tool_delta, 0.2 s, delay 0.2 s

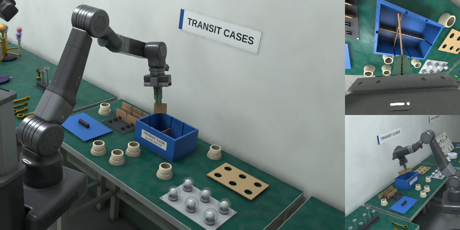R 18 722 1582, 14 96 -24, 92 -21 -32, 2. Base. Camera 1729, 5 44 90, 99 -11 0

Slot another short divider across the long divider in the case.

R484558543521526537498 B500500500
